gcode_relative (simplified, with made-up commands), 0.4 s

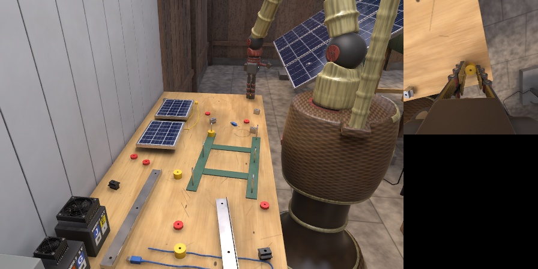R 419 -382 26, 0 0 -100, 0 -100 0, 26. Base. Camera 136 1117 584, 32 -82 -47, -93 -36 -1

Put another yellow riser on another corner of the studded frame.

G91 G1 X-5.4 Y18.9 Z27.8 A0.0 B0.0 C0.0 S15.8
